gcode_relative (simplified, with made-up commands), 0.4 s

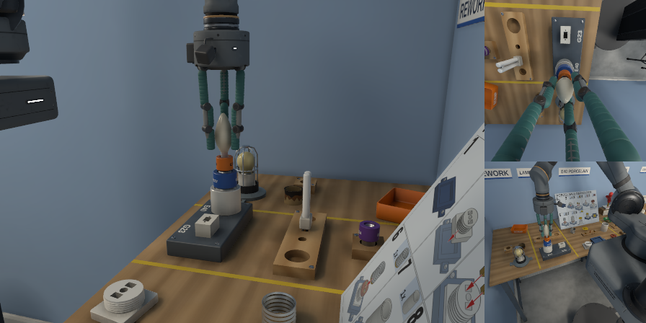R 455 240 173, -1 -1 -100, -72 -69 1, 37. Camera 687 -436 326, -27 93 -26, 96 27 -2

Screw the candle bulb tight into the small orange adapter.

G91 G1 X0.5 Y0.1 Z0.0 A0.0 B0.1 C-2.9 S30.9
